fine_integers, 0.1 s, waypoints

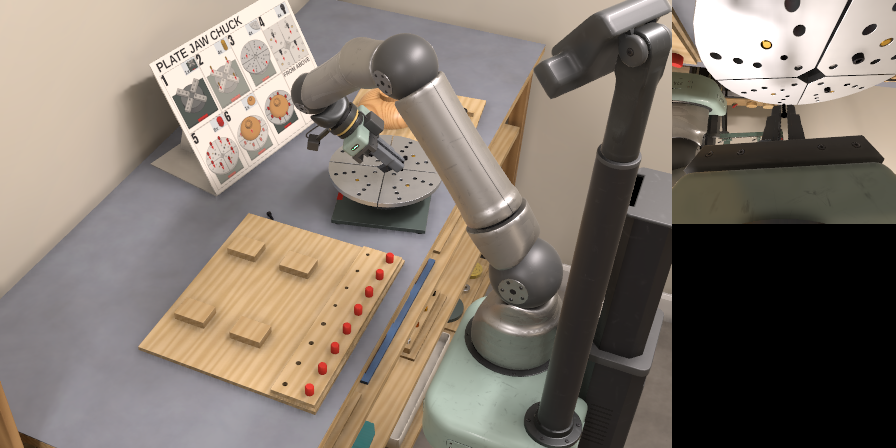R 366 -266 128, -70 -25 -67, 34 -94 0, 9. Base. Camera -130 1112 1205, 32 -70 -65, -91 -42 0
36566,-26638,12780,27092,4816,-12030,886,0,0,0

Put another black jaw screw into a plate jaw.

36479,-26686,11377,27117,4630,-12073,0,8,3,0
